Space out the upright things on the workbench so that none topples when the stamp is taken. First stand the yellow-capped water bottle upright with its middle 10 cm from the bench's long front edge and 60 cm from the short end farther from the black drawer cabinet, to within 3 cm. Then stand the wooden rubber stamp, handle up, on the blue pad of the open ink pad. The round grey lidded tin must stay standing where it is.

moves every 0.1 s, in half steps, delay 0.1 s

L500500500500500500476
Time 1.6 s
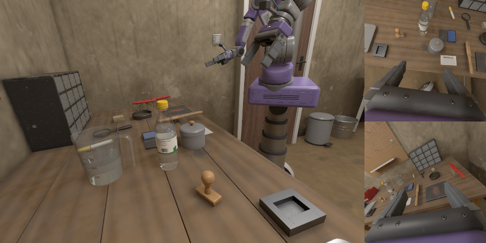C520 R543510542412525459465528590094e628428570 L558509398444582485474500597094e610418465

L486500496499498504500
L466502489498496508500
L442502478496494514500
L418502468494490521500
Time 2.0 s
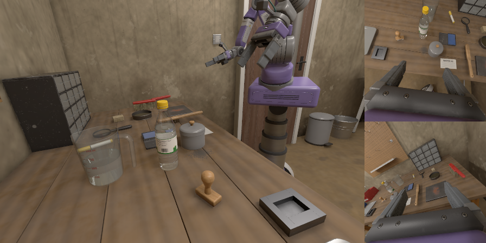C520 R543510542412525459465528590094e628428570 L551509395440578482471500596082e610418460

L410500466491488525500
L415500469492488523500
L417500470493486519500
L410502466494484513500
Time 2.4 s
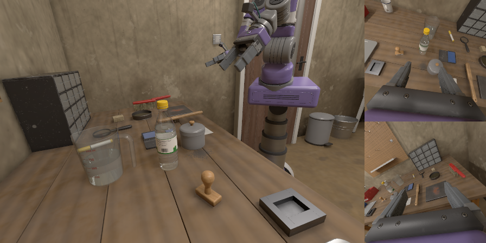C520 R543510542412525459465528590094e628428570 L531510388430566473463499593070e607419445

L403506462497484505500
L401508461502482494500
L406508465505482489500
L434504474505488489500
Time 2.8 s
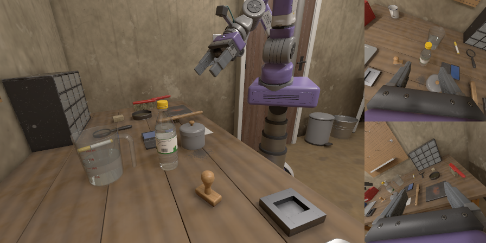C520 R543510542412525459465528590094e628428570 L510512380436568465451500587070e594423434

L465504484505494491500
L478502490504496493500
L480502490503498495500
L480502490505498495500
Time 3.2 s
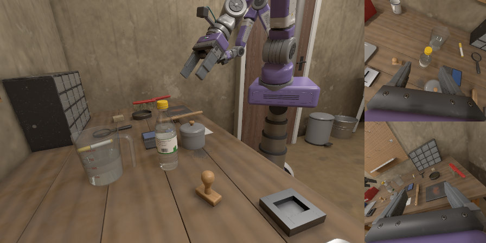C520 R543510542412525459465528590094e628428570 L504513378442573464448500585070e590426430

L480502490506498493500
L479502492504498493500e477510494
L479504492504496493500
L462510488507494489500
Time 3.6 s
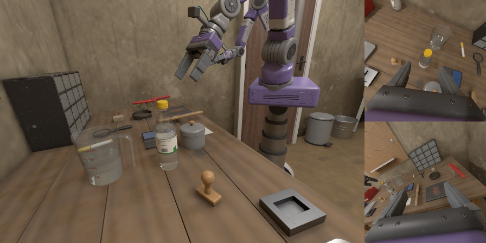C520 R543510542412525459465528590094e628428570 L500514376445576466446500584070e587427428

L447520480510492484500
L452526479510492484500
L465526484507496488500
L482518491504498493500
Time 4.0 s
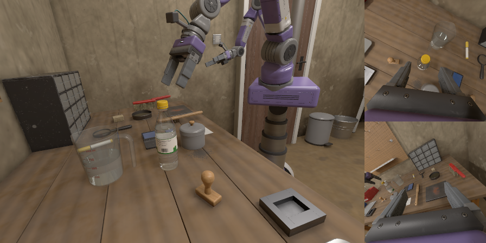C520 R543510542412525459466528590094e628428570 L490519372457585469442500581070e573435424

hold
L498500499
hold
hold
L493512496
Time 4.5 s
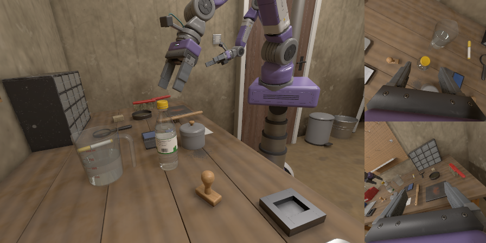C520 R543510542412525459465528590094e628428570 L489520372458585470442500581070e572436423

L484530490
L479542484e477528477
L480544482e481532472
L483536485e483528477
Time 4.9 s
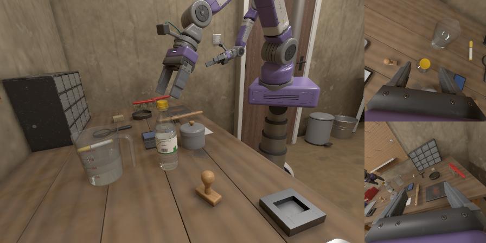C520 R543510542412525459465528590094e628428570 L486526369458585470442500581070e567442419

L488526491e488520484
L491516494e492514490
L493512496e496510493
L496506499e497506495
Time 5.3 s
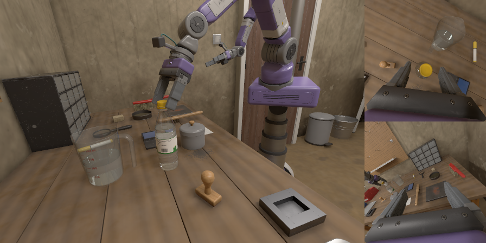C520 R543510542412525459466528590094e628428570 L483532367458585470442500581070e565445416

hold
hold
L500500500500500500460
L500500500500500500460
L500500500500500500460
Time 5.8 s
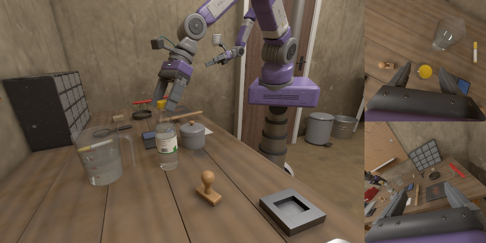C520 R543510542412525459465528590094e628428570 L483532367458585470442500581070e565446416

hold
L500500500500500500460
L500500500500500500460
L500500500500500500490
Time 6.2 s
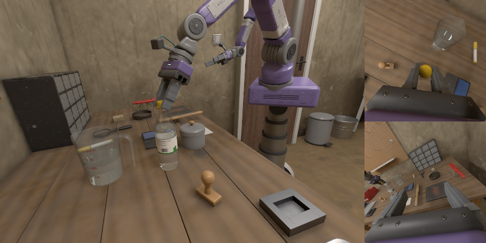C520 R543510542412525459465528590094e628428570 L483532367458585470442500581031e565446416

L500500500500500500490
L500500500500500500490
hold
L502496499
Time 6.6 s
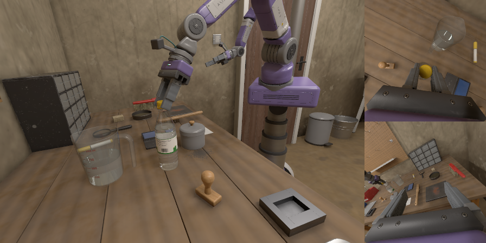C520 R543510542412525459465528590094e628428570 L483532367458585470442500581031e565445416

L505480497
L514464495500498500500
L532450488499494502500
L557452482500488500500
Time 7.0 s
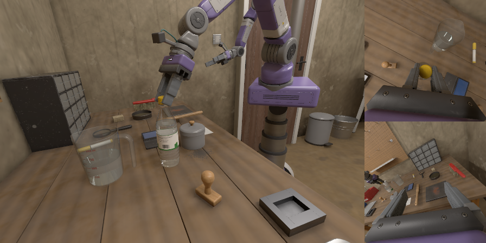C520 R543510542412525459465528590094e628428570 L486526366458585469440500580031e569442417

L573464474500482500500
L584480471500476500500
L587490467500472500500
L589494468500470500500
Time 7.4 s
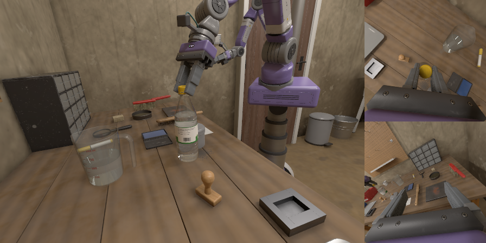C520 R543510542412525459465528590094e628428570 L504521359464585462427500569031e578435420

L589498468498468499500
L591498468500468500500
L589498470500468500500
L589500470501468498500
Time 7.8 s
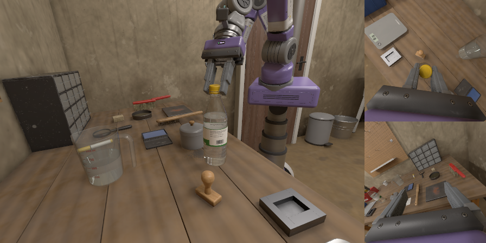C520 R543510542412525459465528590094e628428570 L523521352474585455413499549031e584430423

L584504471501470498500
L579508474500474500500
L568512477498480499500
L552518483498484499500
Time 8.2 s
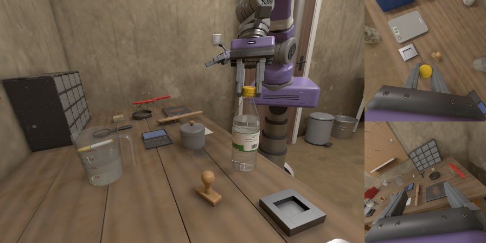C520 R543510542412525459465528590094e628428570 L540523346484585450405500531031e587429424

L534524490500488500500
L518524494500492500500
L509512498
hold
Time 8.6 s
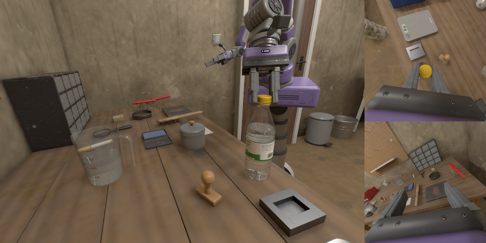C520 R543510542412525459465528590094e628428570 L545528345487585449403500525031e586430422

hold
hold
L500500500
L500506500
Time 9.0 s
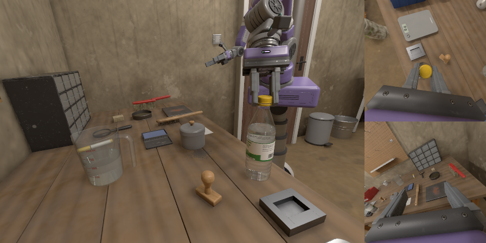C520 R543510542412525459465528590094e628428570 L545528345487585449403500525031e586430422

L500512500
L499512502
L499510502
L499508502
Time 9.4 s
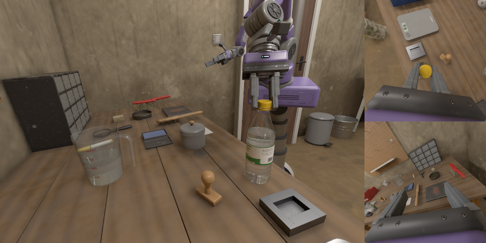C520 R543510542412525459465528590094e628428570 L545531345487585449403500525031e584431421

L502506501
L502502501
hold
hold
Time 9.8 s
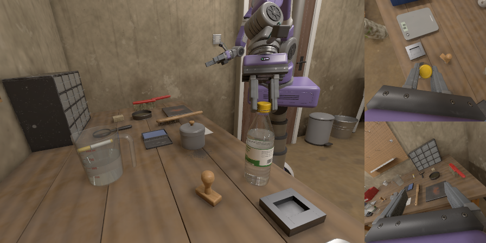C520 R543510542412525459465528590094e628428570 L545532345487585449403500525031e584432421

L500498500
hold
hold
hold
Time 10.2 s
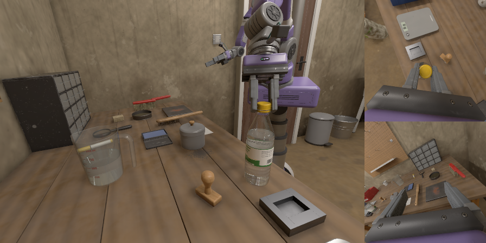C520 R543510542412525459465528590094e628428570 L545532345487585449403500525031e584432421

hold
hold
hold
hold
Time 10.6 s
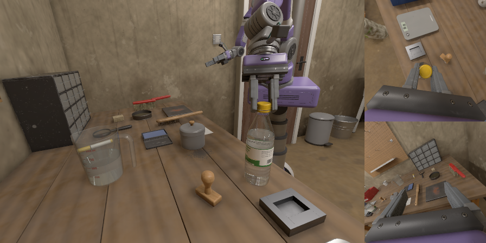C520 R543510542412525459465528590094e628428570 L545532345487585449403500525031e584432421

L500500500500500500537
hold
hold
hold
hold
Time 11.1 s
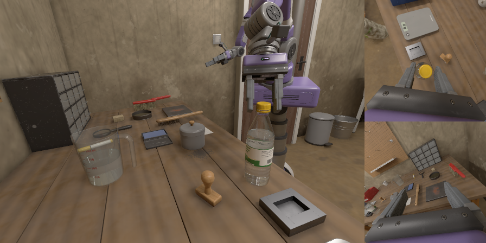C520 R543510542412525459465528590094e628428570 L545532345487585449403500525062e584432421

hold
L500496500
L500480500
L498462499
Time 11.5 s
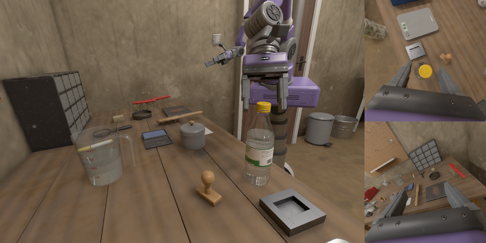C520 R543510542412525459465528590094e628428570 L545530345487585449403500525068e585431422

L494438498
L485426496500498500500
L461434492500494500500
L437458487500488500500
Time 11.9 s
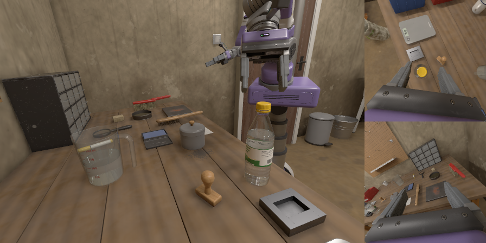C520 R543510542412524459465528590094e628428570 L541516344488585449403500523068e588428425

L423502486500484500500
L424542484500482500500
L431568486498480499500
L442578486498478499500
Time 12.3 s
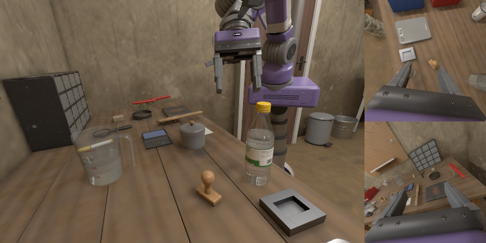C520 R543510542412525459465528590094e628428570 L525523341495585448400500510068e574437419

L449584489498478501500
L455586490498478501500
L460584494498480499500
L464582495498482499500
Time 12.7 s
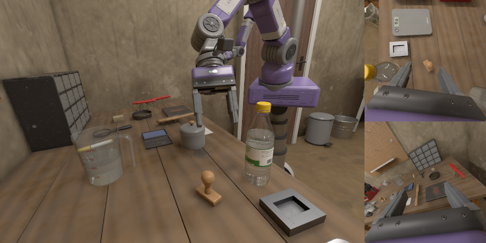C520 R543510542412525459466528590094e628428570 L515541339504585447400500493068e559453414

L472574495498484501500
L479562494499488502500
L486548496500492500500
L494538498
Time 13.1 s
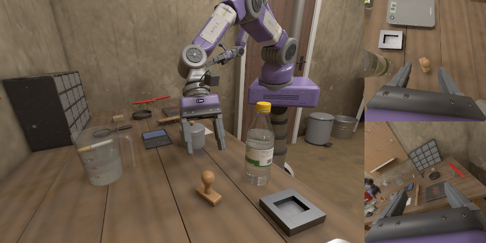C520 R543510542412525459466528590094e628428570 L510555337509584447401500483068e551466412

L498520499
hold
L500498500
L500500500500498500500
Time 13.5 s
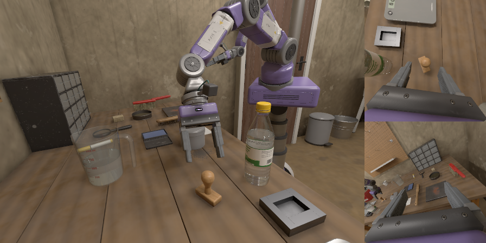C520 R543510542412525459465528590094e628428570 L510558337509584447401500483068e550468412

hold
hold
L501516490
L503534480
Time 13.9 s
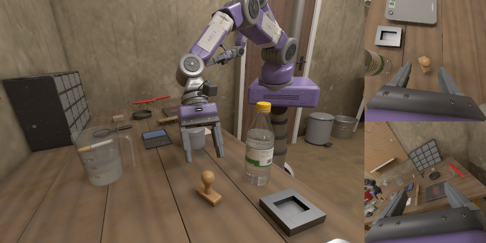C520 R543510542412525459465528590094e628428570 L510559337510584447402500482068e550469411

L505546474
L503542474
L503532480
L504522486
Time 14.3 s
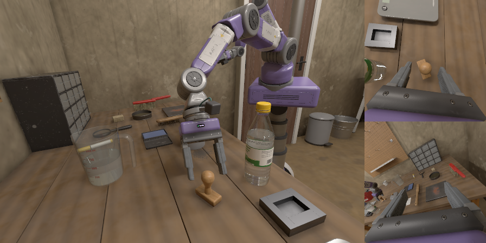C520 R543510542412525459465528590094e628428570 L511568331510584447402501482068e549478408

L501514490
L502510492
L501506496
hold
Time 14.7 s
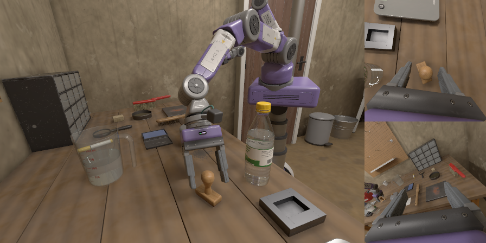C520 R543510542412525459465528590094e628428570 L511570330510584447402500482068e549481407

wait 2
L500500500500500500460
L500500500500500500460
L500500500500500500460
hold
L500500500500500500460
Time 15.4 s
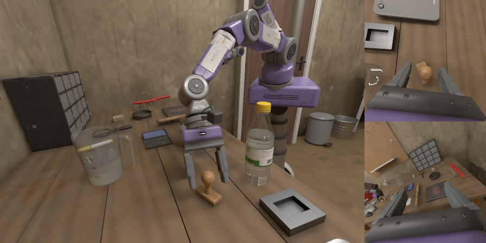C520 R543510542412525459465528590094e628428570 L511570330510584447402500482066e549481407

L500500500500500500460
L500500500500500500464
hold
L498488501500502500500
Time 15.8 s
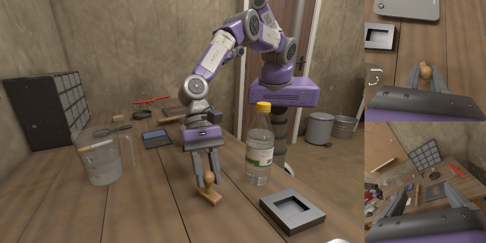C520 R543510542412525459465528590094e628428570 L511570330510584447402500482030e549481407

L496470507500504500500
L489454520500510500500
L480450538500520500500
L469456554500530500500
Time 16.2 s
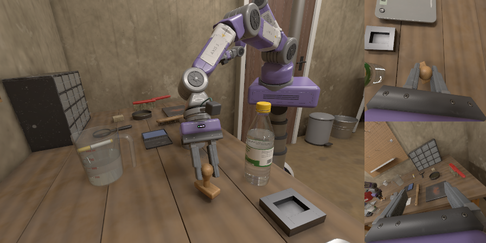C520 R543510542412525459465528590094e628428570 L509563333507584447401500488030e550471410

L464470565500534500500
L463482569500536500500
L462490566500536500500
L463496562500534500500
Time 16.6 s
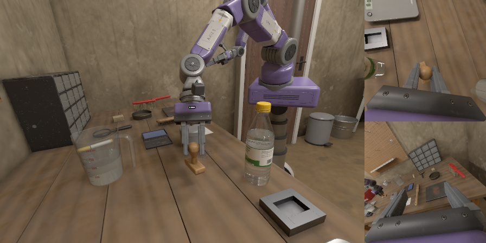C520 R543510542412525459465528590094e628428570 L501557347492584446401500514030e551460417

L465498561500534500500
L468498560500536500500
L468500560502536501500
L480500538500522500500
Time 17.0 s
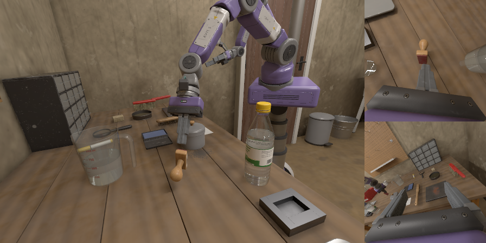C520 R543510542412525459466528590094e628428570 L494557360478584450408500540000e551456422

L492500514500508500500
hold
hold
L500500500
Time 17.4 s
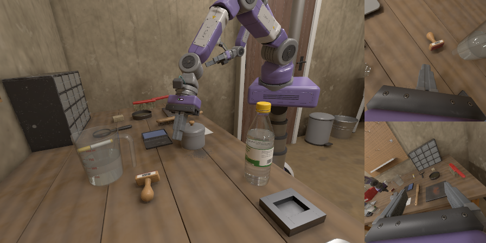C520 R543510542412525459465528590094e628428570 L492557364475584452411500547000e551455422

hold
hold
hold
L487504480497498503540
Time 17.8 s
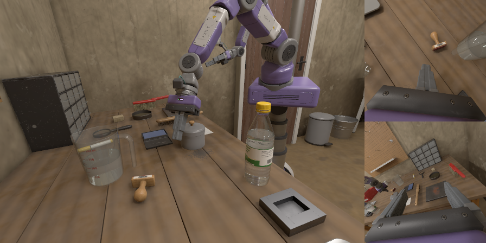C520 R543510542412525459465528590094e628428570 L492557364475584452411500546000e551455422

L472510459492498506540
L458516439487494511540
L449520428483492516537
L443522427483492518500
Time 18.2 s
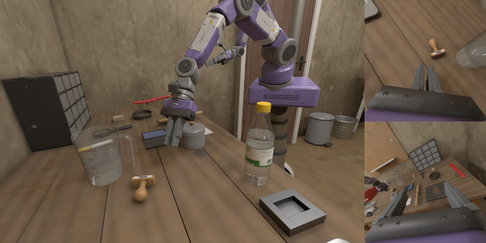C520 R543510542412525459465528590094e628428570 L485559354472579445410497543026e545466421

L444524429483492516500
L452524440486494515500
L460522450489496511500
L466516464492498506500
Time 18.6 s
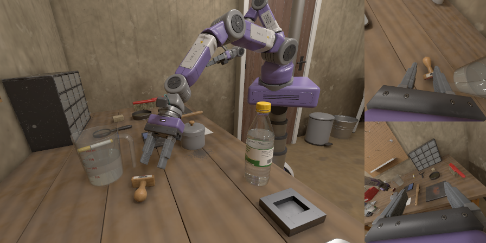C520 R543510542412525459466528590094e628428570 L474565340466569436408492539042e541484418

L476512473495498503500
L488508484
hold
hold
